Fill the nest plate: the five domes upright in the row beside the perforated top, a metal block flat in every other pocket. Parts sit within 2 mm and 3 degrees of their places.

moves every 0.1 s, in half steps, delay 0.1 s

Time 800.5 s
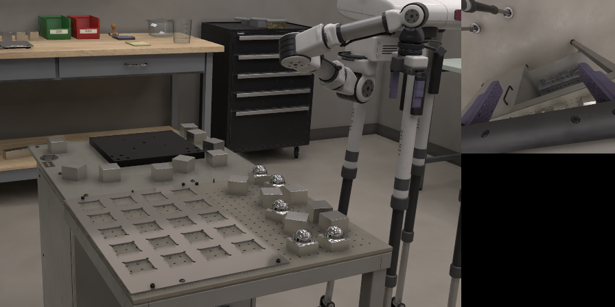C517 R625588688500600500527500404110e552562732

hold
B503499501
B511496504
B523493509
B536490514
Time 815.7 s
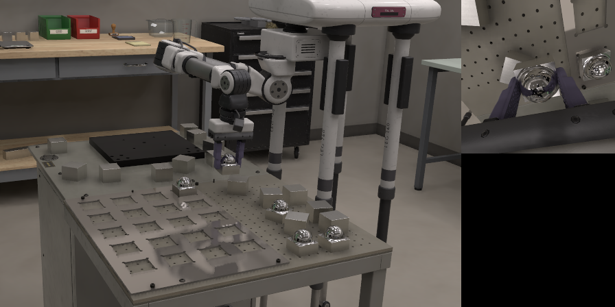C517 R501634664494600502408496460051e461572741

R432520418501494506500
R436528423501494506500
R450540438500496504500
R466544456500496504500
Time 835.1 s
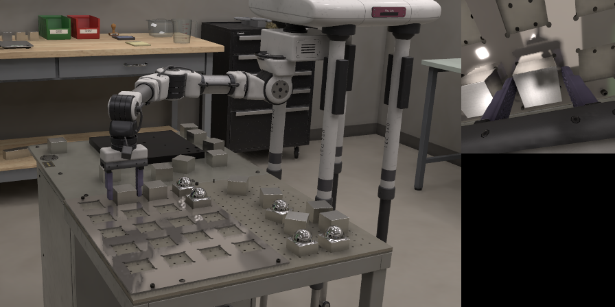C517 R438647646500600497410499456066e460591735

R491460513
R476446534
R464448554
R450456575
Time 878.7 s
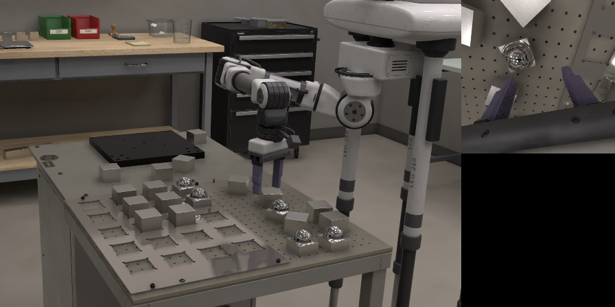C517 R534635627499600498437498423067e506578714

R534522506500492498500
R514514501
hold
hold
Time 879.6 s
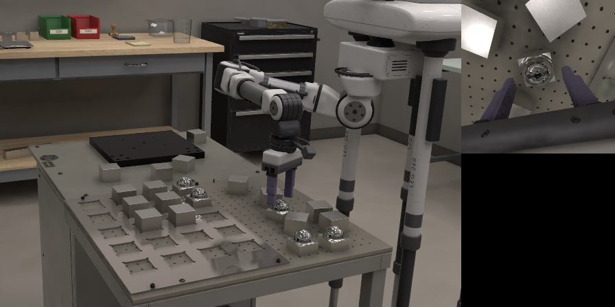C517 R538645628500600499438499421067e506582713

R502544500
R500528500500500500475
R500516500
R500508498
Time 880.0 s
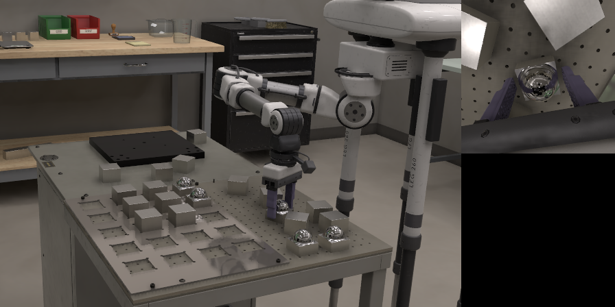C517 R538650628500600499438499421067e505585713

R500504500
hold
hold
R500500500
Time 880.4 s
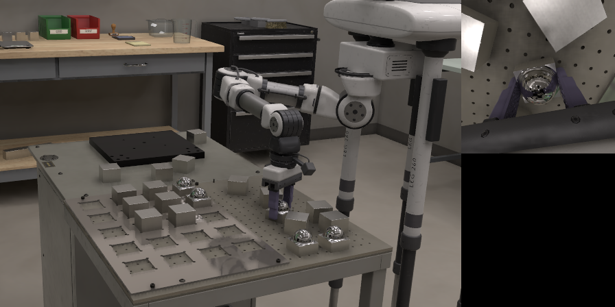C517 R538650628500600499438499421051e505586713

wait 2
R498480500
R492460499
R476438499500508504500
R458428499502518504500
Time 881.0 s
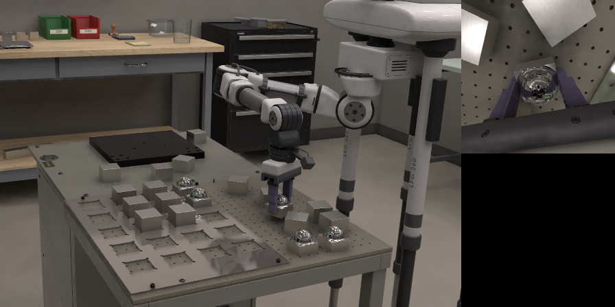C517 R535642628498600499436498424051e506582713

R432434497501524506500e507470511
R410452492501528506500
R396476491501528506500
R392494492501528506500
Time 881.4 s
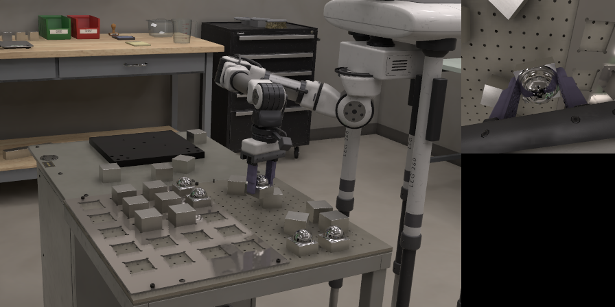C517 R516633626495600500422496437051e507577715

R394512493501528508500
R400526493501526508500
R424542494499522506500
R452550495499518506500
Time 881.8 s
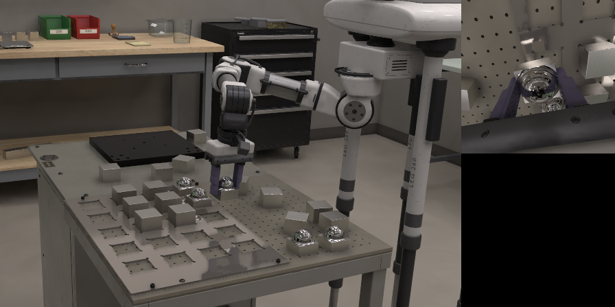C517 R499638625491600502413493451051e506579714

R478542498500512504500
R492526499
R498512500500502502500
hold
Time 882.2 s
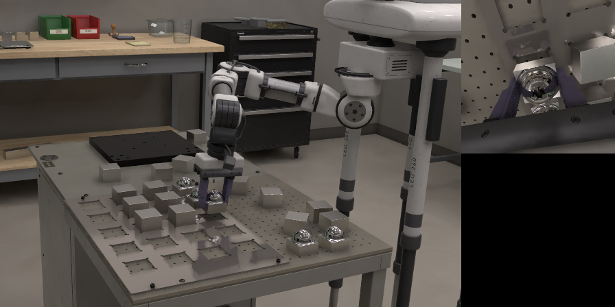C517 R496645625489599502411491456051e506582713

hold
hold
R502508498500500498500
R502518498
R502520498
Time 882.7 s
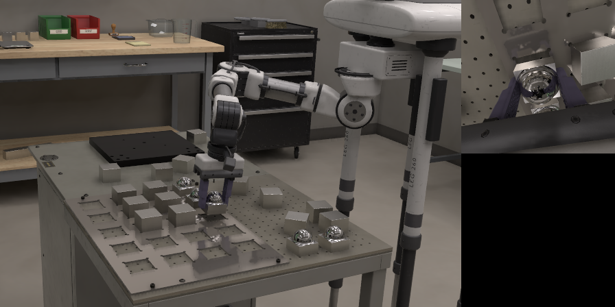C517 R496646624490599502411492456051e505583713

R502514498
R506508497498500500500
R508504497498500496500
R506504499495500487500
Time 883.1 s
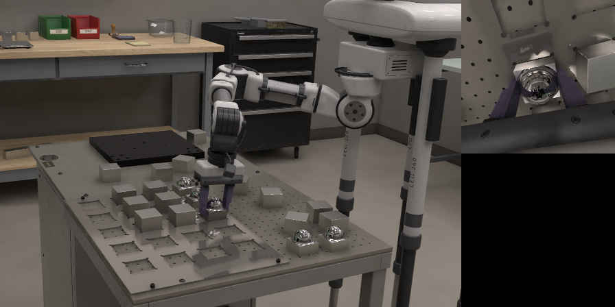C517 R497649624490600502411492456051e505584713

R502508500492500479515
R502508500494500483500
hold
hold
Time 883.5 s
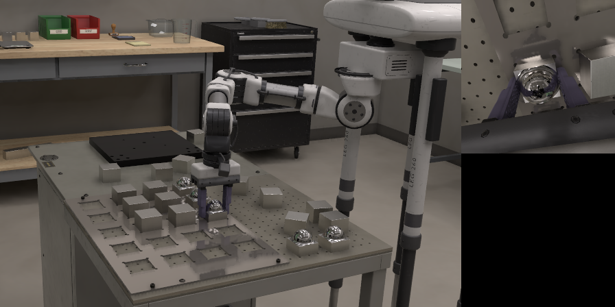C517 R497650624500600498410499456066e505588715

hold
hold
R500478500
R500454500
R500426502500502500500
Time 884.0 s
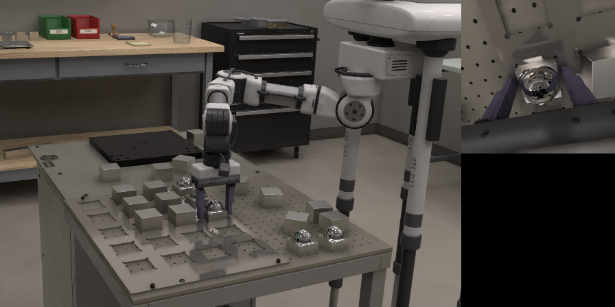C517 R497647624500600499410499456066e505586715

R507416507500506500500
R535428526500512500500
R567452549500518500500
R586478564500522500500
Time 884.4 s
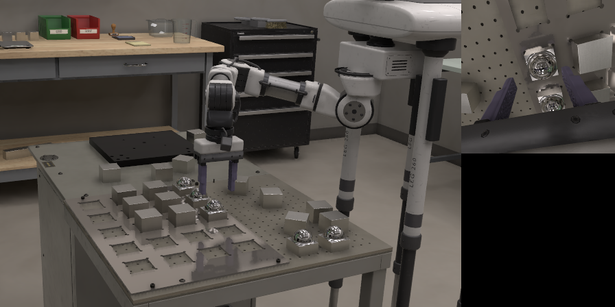C517 R504632629500600498407499463066e507577720

R591494568500522500500
R595504569500522498500
R593508568500522498500
R582516559500520500500e517502552
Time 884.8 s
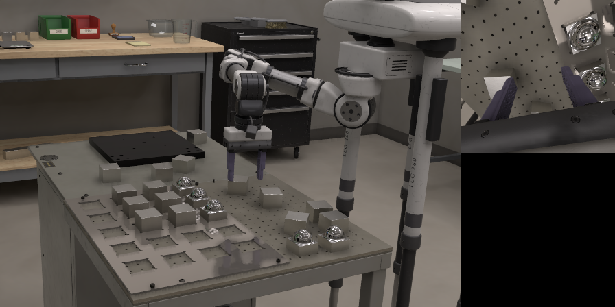C517 R521631641500600498403499477066e512574734

R567524549500518500500e514506540
R545528531500512498500
R524528517500508498500
R510518505
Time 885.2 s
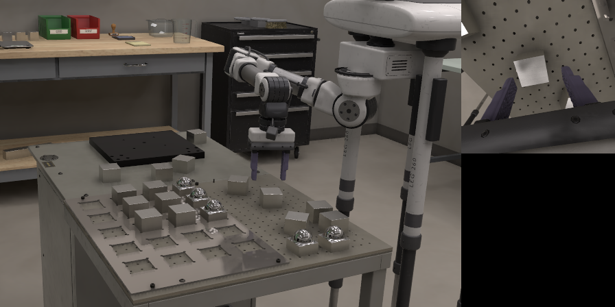C517 R533636650499600498401499487066e513575739

hold
hold
R502514500
R504528500
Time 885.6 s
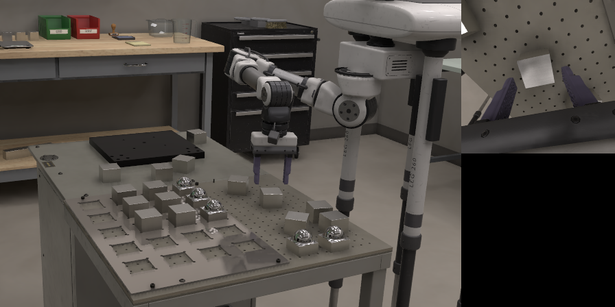C517 R533638651500600498401500488066e513576740

R504542500
R502546500
R502538500
R502526498500500500476
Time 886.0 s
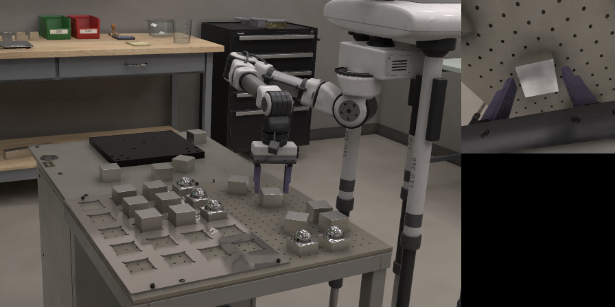C517 R534646651500600499401500488066e512580739

R500514500
R500508500
hold
hold
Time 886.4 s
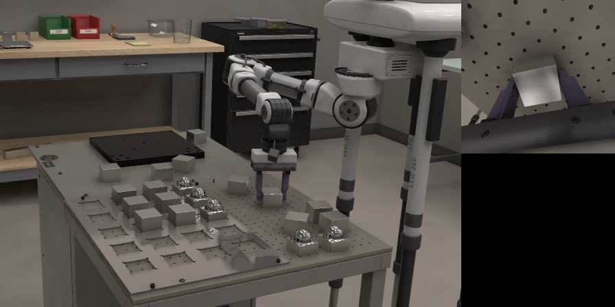C517 R534649651500600499401500488051e512580739

R500502500
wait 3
R498482498
R493460491
R477440473502496502500
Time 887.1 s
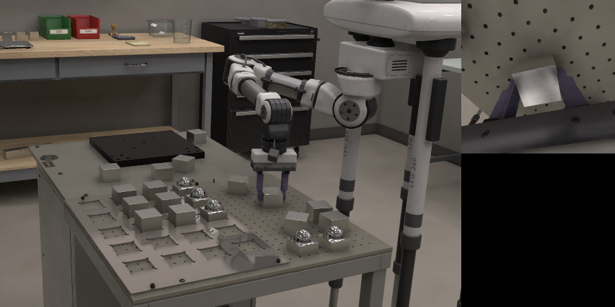C517 R533645650500600499401500488051e512579738

R463434456504490502500
R445444436504486504500
R434458423502486504500
R429474416502486504500
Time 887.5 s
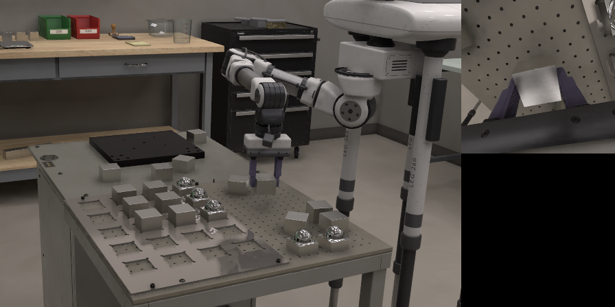C517 R525635640498600500402498481051e510574727

R429484414502486504500
R427492410501486506500
R425498410503486506500
R425504411503486506500
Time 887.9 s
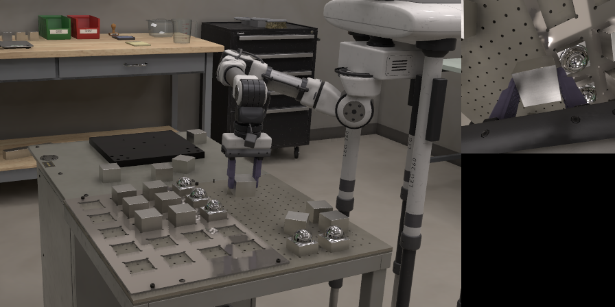C517 R508632619495600502405495470051e507574708

R427510412502486504500
R427520412502486504500
R431530416501486506500
R443540434501488506500
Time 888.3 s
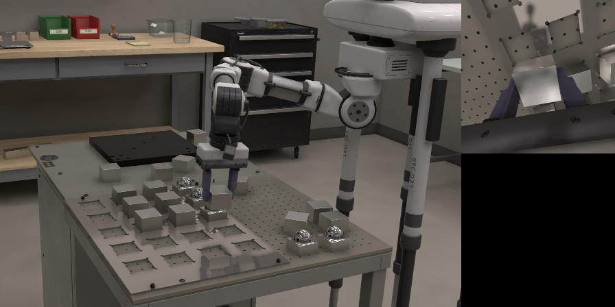C517 R495634603492600503408494462051e508578689

R461544454502490504500
R478538476500494504500
R491526489
R498512498
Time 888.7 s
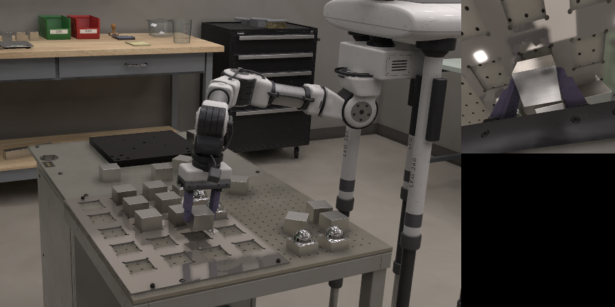C517 R488643595489599503410491456051e508583682

R500504500
hold
hold
R496504500500498498500
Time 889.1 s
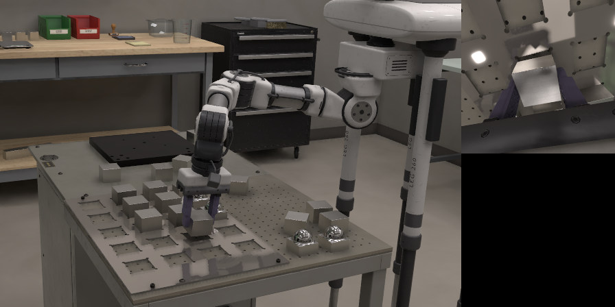C517 R488643595489599502410491456051e508583682

R494510497498498498500
R496512498
R500510500
R506506499
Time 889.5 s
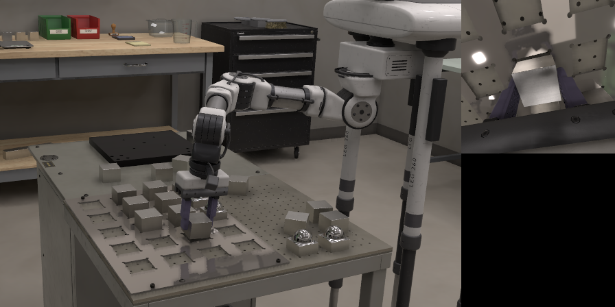C517 R487646594490599502411491456051e508584682

R508504497498500496500
R506506499495500487500
R500508502492500481515
R500508502494500483500
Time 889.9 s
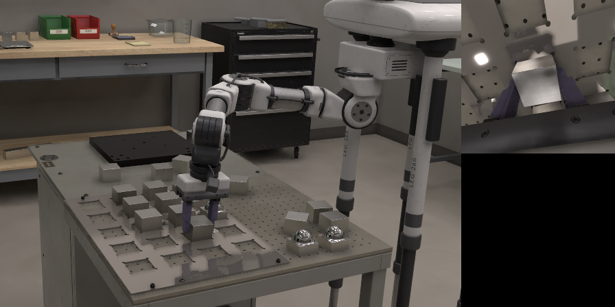C517 R488647594497600499410497456051e507587683

R500502500
hold
hold
hold
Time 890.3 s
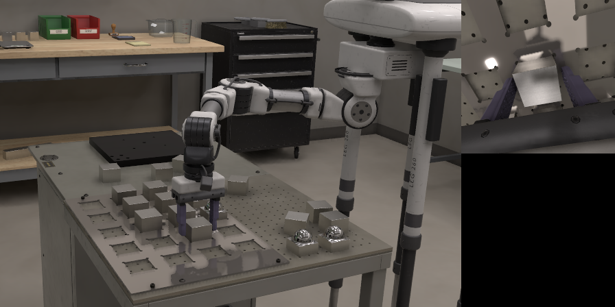C517 R488648594500600497410499456066e507588683

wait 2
R500480500
R502458500
R510432503
R523424507
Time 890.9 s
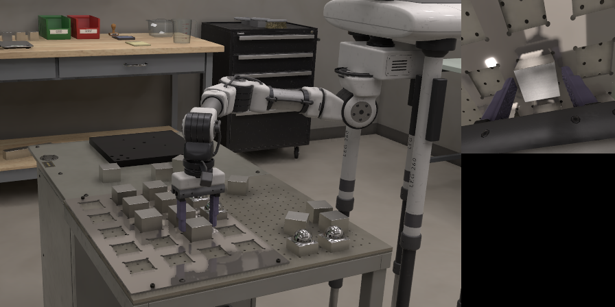C517 R489640594500600497410499456066e508584684

R557440512
R589466518502500502500
R606488523
R608496524e497492526
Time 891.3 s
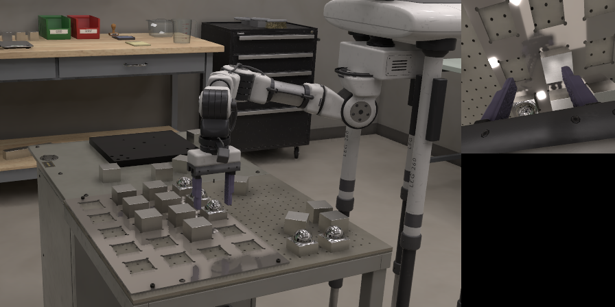C517 R504632598499600498410498456066e508578689

R610500524
R612502522
R612500522500502500500
R610500522
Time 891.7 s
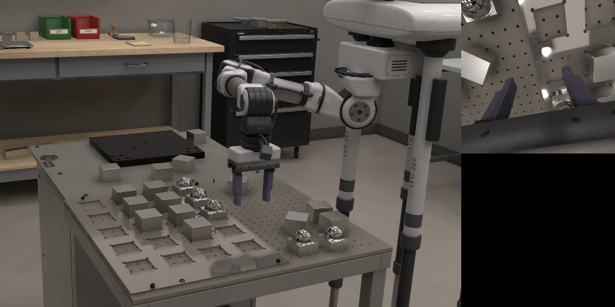C517 R527632603499600498410498456066e508576692

R610502522
R612504522
R612506522
R608508524
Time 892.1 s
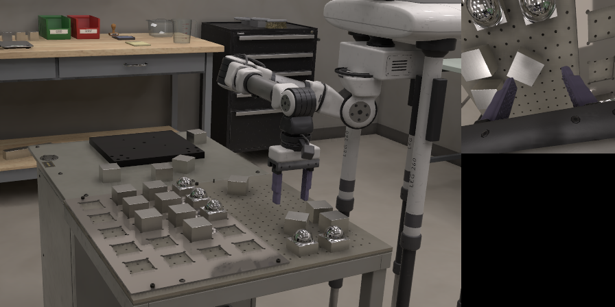C517 R547633607499600499410499457066e509573689

R596514520
R581518517
R553520510
R532520505
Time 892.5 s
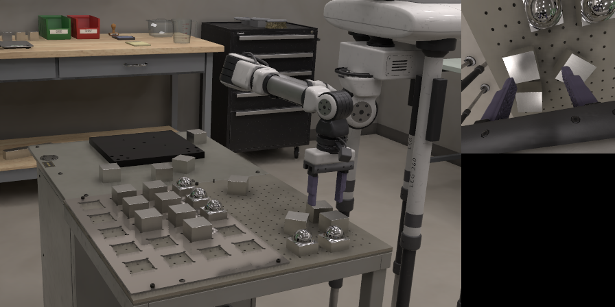C517 R566636611499600499410499457066e511571682

R514514503
hold
hold
hold
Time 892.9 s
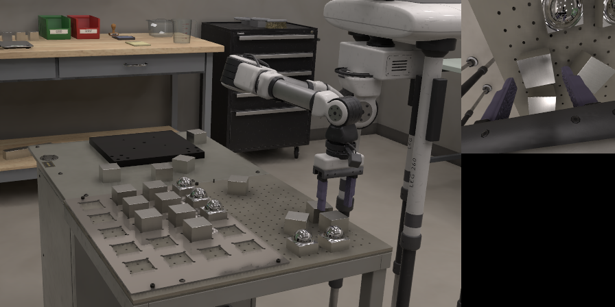C517 R568638612499600499410499457066e511572681

R502512498500502500500
R504526498498502500500
R504540500
R500544500
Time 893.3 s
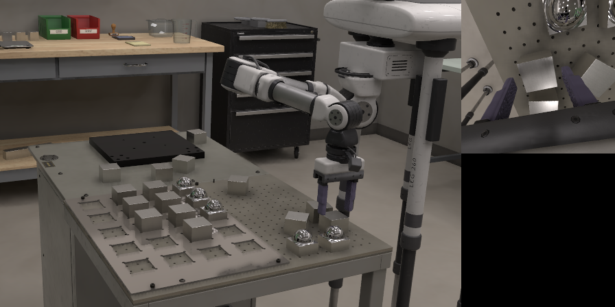C517 R569644612500600499409499458066e511574681

R500536500
R500524500500500500476
R500514500
R500508500
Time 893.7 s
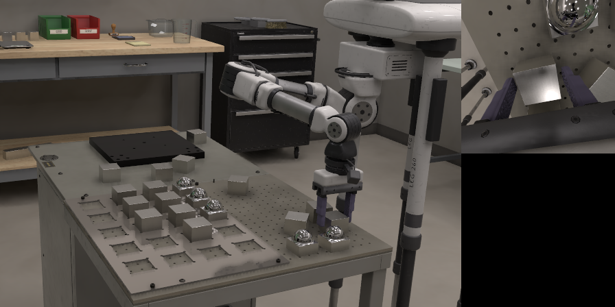C517 R569649612499600499409499458065e510577680

hold
hold
hold
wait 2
R500480500
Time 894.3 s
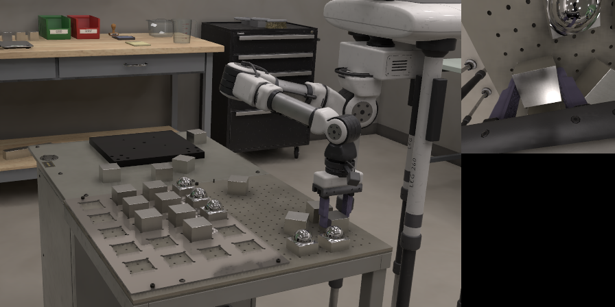C517 R569649612500600499409499458051e510577680

R496456500
R483432492
R465422484502500502500
R439436469
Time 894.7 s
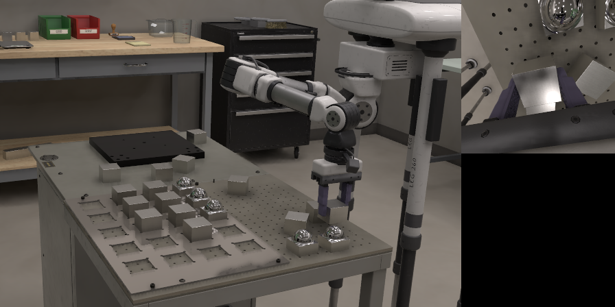C517 R565637610499600499409499458051e511572682

R418460457502500504500
R403482449502500504500
R399494447502500504500e497516492
R397498447502500504500
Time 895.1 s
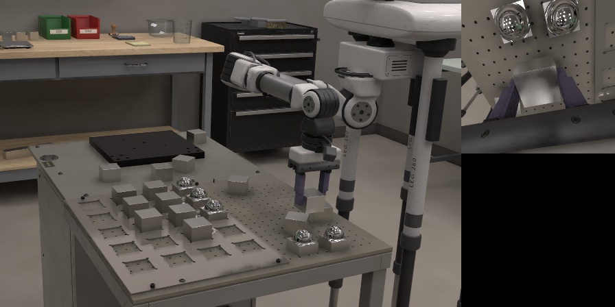C517 R544632599497600500410497457051e511572682

R397500447502500504500
R399502447501498506500
R399502447501498506500
R399506447
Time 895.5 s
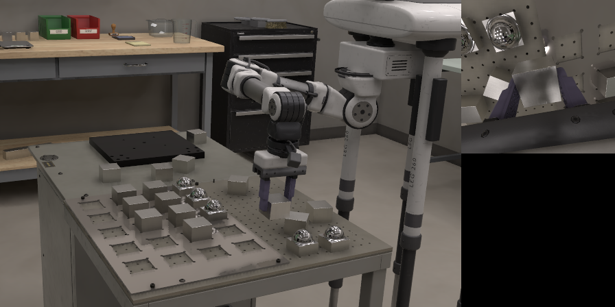C517 R526632589494600501410495457051e512575677

R399510447502500504500
R401522447501500506500
R407528450501500506500
R424538460
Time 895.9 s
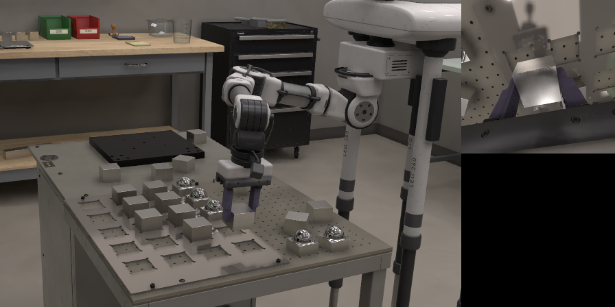C517 R503636577491600502410493457051e515579667

R445542472500498504500
R470538483500498504500
R489526493
R498512498
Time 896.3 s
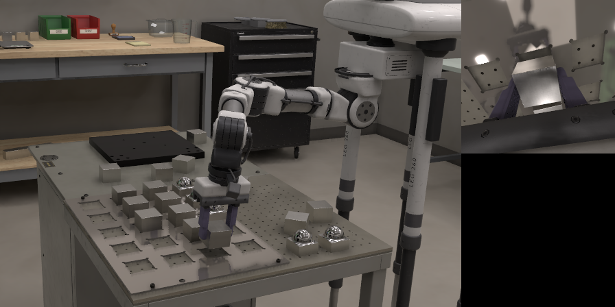C517 R498643574489599502411491456051e516584662

hold
hold
hold
R500506496
R501512494498500500500
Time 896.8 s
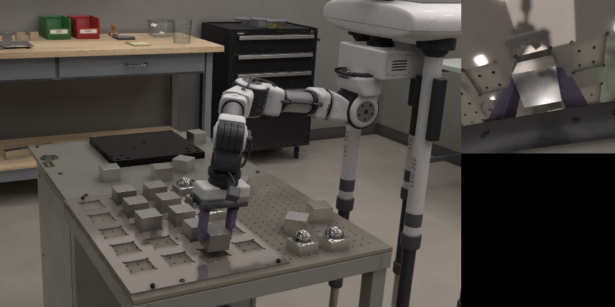C517 R498643574489599502411491456051e516584662

R501516494
R500512498
R504506498
R508502497498500496500
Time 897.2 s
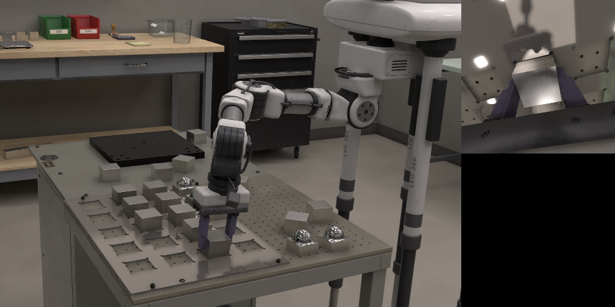C517 R498646573490599501411491456051e516586662

R506504499495500487500
R502508500492500479515
R500508500
hold
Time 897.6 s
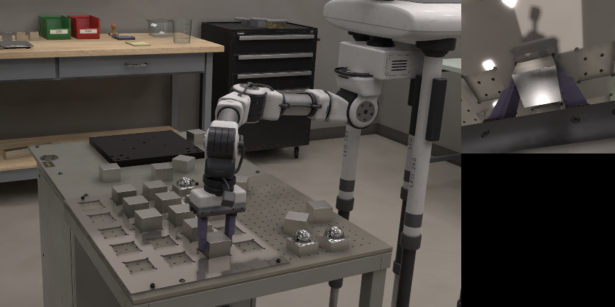C517 R498647573499600497410498456051e515589663

R502500498500500498500
hold
hold
hold
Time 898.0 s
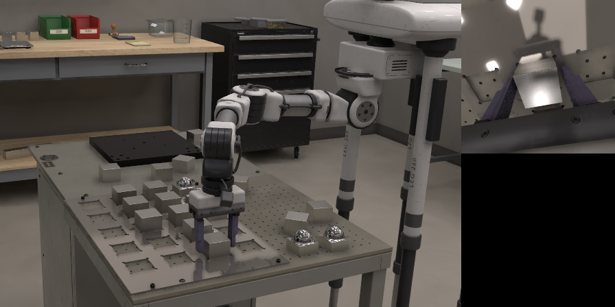C517 R498647573500600498410499456066e515589663

hold
R500478500
R502454500
R506426501
R520418504
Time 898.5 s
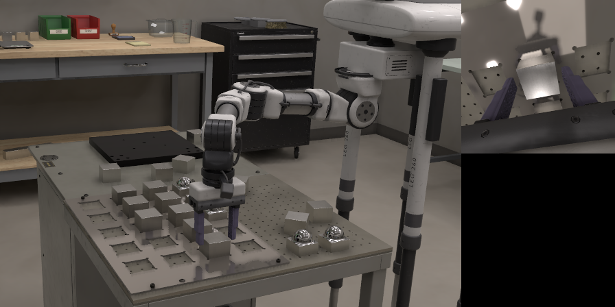C517 R499637573500600497410499456066e516585663

R555436512
R591466518502500500496
R612488522
R616496521500498502500
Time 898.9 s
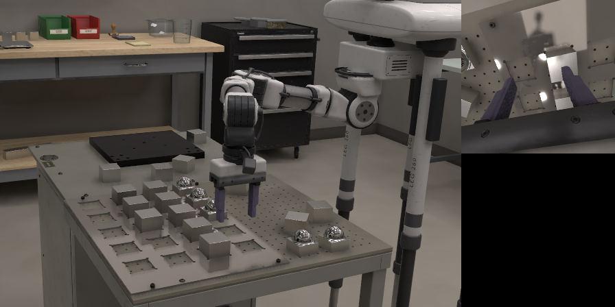C517 R515630576500600498410499456066e515578667

R618502523
R616508523
R605516519
R585524515
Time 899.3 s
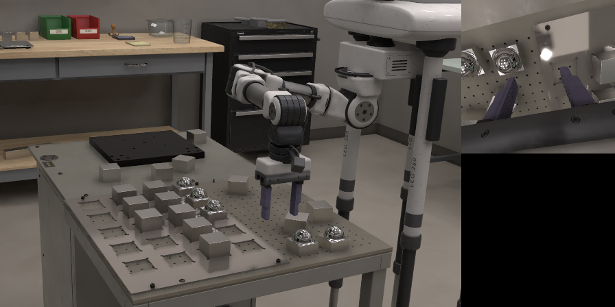C517 R540633581499600498410498455062e515576669

R555528510
R532528505
R514518501
hold
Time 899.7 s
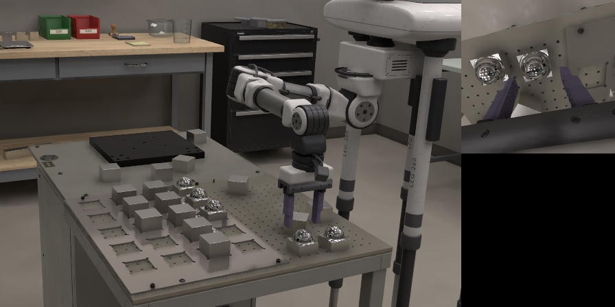C517 R546637583499600498410499455062e515577668

hold
hold
R500514500502498500500
R502530500
R504546498500498498500
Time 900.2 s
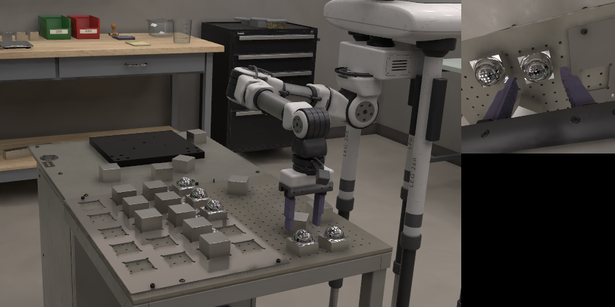C517 R546641582499600499411499455062e515579667

R502552500
R502544500
R500528500500500500479
R500516500
